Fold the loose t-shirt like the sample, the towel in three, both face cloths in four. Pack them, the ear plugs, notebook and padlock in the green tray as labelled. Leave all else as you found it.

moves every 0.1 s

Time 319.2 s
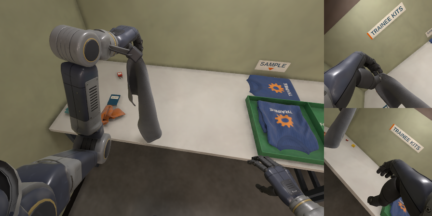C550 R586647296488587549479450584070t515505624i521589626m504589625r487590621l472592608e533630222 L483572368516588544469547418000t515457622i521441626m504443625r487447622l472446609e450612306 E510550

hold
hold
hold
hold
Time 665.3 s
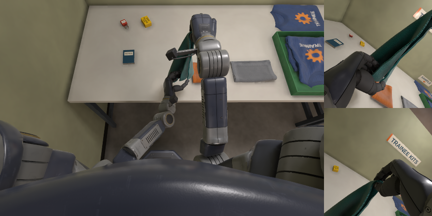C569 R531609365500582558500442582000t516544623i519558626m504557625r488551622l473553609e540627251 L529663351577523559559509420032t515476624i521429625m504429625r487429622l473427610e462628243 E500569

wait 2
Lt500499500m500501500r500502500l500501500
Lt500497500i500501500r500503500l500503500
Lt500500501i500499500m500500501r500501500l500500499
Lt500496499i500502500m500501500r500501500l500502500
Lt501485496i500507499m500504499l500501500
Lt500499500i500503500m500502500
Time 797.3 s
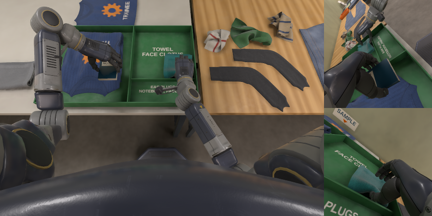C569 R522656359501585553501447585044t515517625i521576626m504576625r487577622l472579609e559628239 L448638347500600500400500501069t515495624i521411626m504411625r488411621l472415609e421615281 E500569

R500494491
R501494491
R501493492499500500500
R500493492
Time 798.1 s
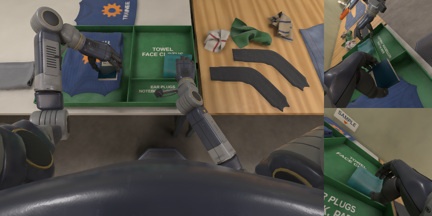C569 R522650352501586551501449586044t515517625i521576626m504576625r487577622l472579609e561628236 L448638347500600500400500501069t515495624i521411626m504411625r488411621l472415609e421615281 E500569

R500491496496500500500
R500491496497500500500
R501491496497500500500
R501490496497500500500
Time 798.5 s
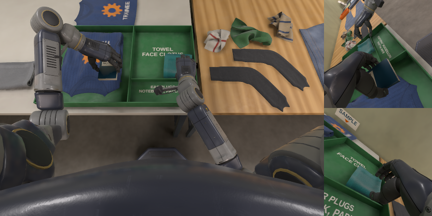C569 R522647351501589546501454589044t515517625i521576626m504576625r487577622l472579609e561628237 L448638347500600500400500501069t515495624i521411626m504411625r488411621l472415609e421615281 E500569

R501489497497500500500
R500490497496500500500
R500492498
R500494498498500500500
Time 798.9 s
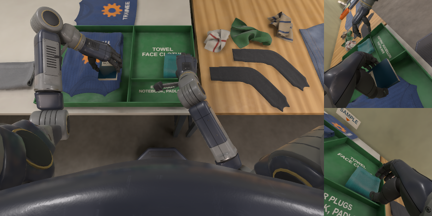C569 R522643350501591542501458591044t515517625i521576626m504576625r487577622l472579609e560628238 L448638347500600500400500501069t515495624i521411626m504411625r488411621l472415609e421615281 E500569

hold
R501498499
hold
hold
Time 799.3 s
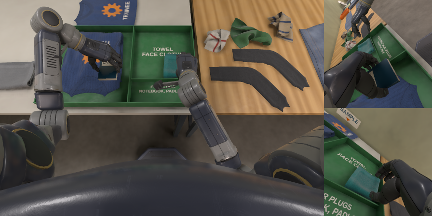C569 R522642350501591541501459591044t515517625i521576626m504576625r487577622l472579609e560628239 L448638347500600500400500501069t515495624i521411626m504411625r488411621l472415609e421615281 E500569

R505496500499500500500t500499500i500501500m500501500r500501500 L505499497
R510491500498500500500t500497500i500503500m500503500r500503500l500503500 L511499494
R515486500496500500500m500503500 L517500492
R519483501495500501500t500497500i500503500m500503500r500503500 L522500490
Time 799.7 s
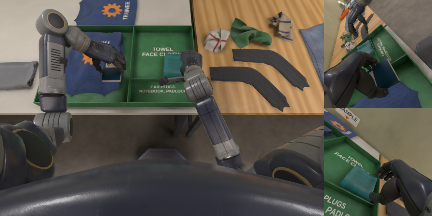C569 R527637350500593536501464593049t515515625i521579626m504579625r487579622l472582610e559628240 L453638345500600500400500501069t515495624i521411626m504411625r488411621l472415609e423616280 E500569

R520483501495500501500t500497500i500503500m500503500r500503500l501503500 L523500490
R519484501495500500500t500497500i500503500m500503500r500503500 L523501490
R516485501495500500500t500496500i500503500m500503500r500503500l500503500 L523501490
R515487501495500500500i500503500m500503500r500503500l500503500 L522501490
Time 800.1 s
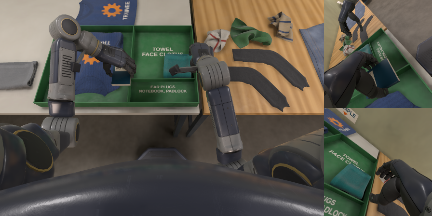C569 R534631350500596529501471596057t514511625i521583626m504582625r487583622l472585610e556629245 L463639340500600500400500501069t515495624i521411626m504411625r488411621l472415609e427619277 E500569

R515490501495500500500t500497500i500503500m500503500r500503500l500503500 L523501490
R514491501495500500500t501497500i500503500m500504500r500504500l500503500 L524502490
R513492501496500500500 L526503490
R512493502496500500500t500497500i500503500m500503500r500503500l500502500 L527504489
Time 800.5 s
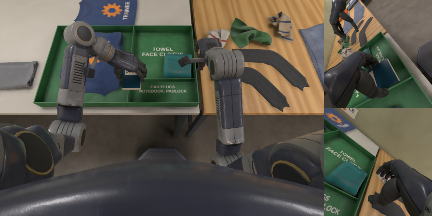C569 R540627351499597522501478597064t515508625i521586626m504587625r487587622l472589609e554629251 L474640336500600500400500501069t515495624i521411626m504411625r488411621l472415609e431622275 E500569

R511493502496500500500 L528505489
R511494501496501499500t500497500i500502500m500502500r500502500l500502499 L526506490
R509495501496500500500 L521508492
R508494501496500500500t500497500i500503500m500503500r500503500l500504498 L516510494
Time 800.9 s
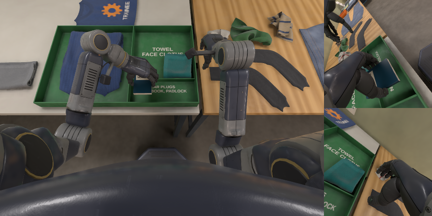C569 R545625352499599516501484599069t515505625i521588626m504589625r487589622l473588610e552628258 L484644333500600500400500501069t515495624i521411626m504411625r488411621l472415609e434623272 E500569

R507494500496500500500 L509513496
R506495500495500500500t500497500i500503500m500503500r500503500l499506498 L503515498
R504496500496500500500 L500515499
R502496499497500500500 L500513499501500500500
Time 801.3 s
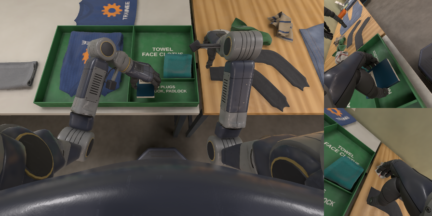C569 R547623352500600510501490600075t515502625i521592626m504592625r487592622l472593608e551627264 L486650332500600500400500501069t515495624i521411626m504411625r488411621l472415609e436625269 E500569

L500508498
R501499499
hold
hold
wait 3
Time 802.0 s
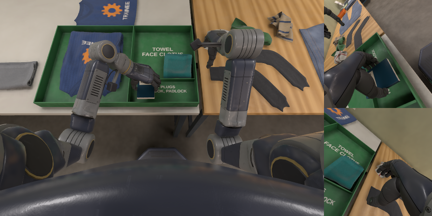C569 R547623352499600509501491600075t515502625i521592626m504592625r487592622l472593608e551627265 L486652332500600500400500501069t515495624i521411626m504411625r488411621l472415609e437625268 E500569

L499499500
R500499499
hold
L500499499
hold
L500502499
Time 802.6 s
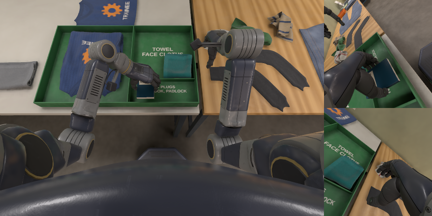C569 R547623352500600509501491600075t515502625i521592626m504592625r487592622l472593608e551627265 L486652332500600500400500501069t515495624i521411626m504411625r488411621l472415609e436625268 E500569

L500508499
L501513498
L501515498
L500515499
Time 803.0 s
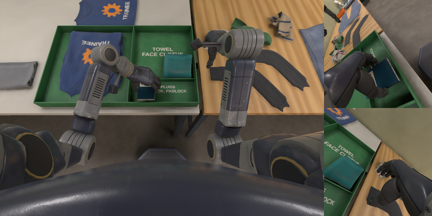C569 R547623352499600509501491600075t515502625i521592626m504592625r487592622l472593608e551627265 L486657332500600500400500501069t515495624i521411626m504411625r488411621l472415609e437626266 E500569

L500514499500500501500
L500510499
L500504499500500500500
hold
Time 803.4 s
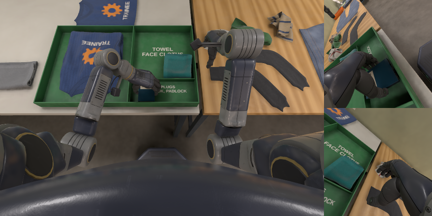C569 R547623352499600509501491600075t515502625i521592626m504592625r487592622l472593608e551627265 L486661332499600500400499501069t515495624i521411626m504411625r488411621l472415609e438626265 E500569

L500499499
hold
L500500499
L500501499
L500502499
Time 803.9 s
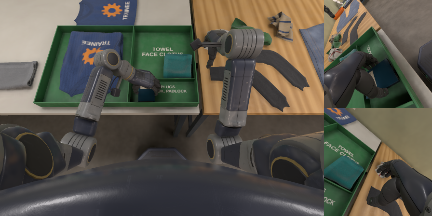C569 R547623352499600509501491600075t515502625i521592626m504592625r487592622l472593608e551627265 L486662332500600500400500501069t515495624i521411626m504411625r488411621l472415609e438626265 E500569

L500503499
L500503499
L500502499
L500502499
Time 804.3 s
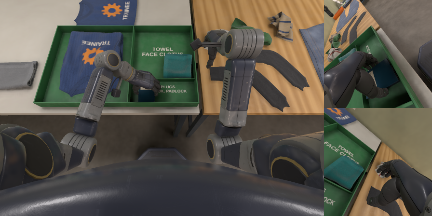C569 R547623352499600509501491600075t515502625i521592626m504592625r487592622l472593608e551627265 L486663332500600500400500501069t515495624i521411626m504411625r488411621l472415609e438626265 E500569

L500503499
L500503499
L500502499
L500502499
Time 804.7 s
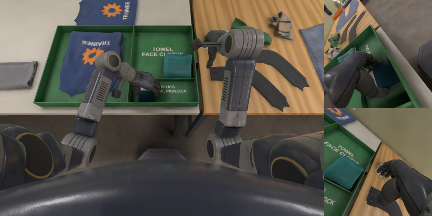C569 R547623352499600509501491600075t515502625i521592626m504592625r487592622l472593608e551627265 L486665332500600500400500501069t515495624i521411626m504411625r488411621l472415609e438626264 E500569

L500502499
L500502499
L500502499
L500503499
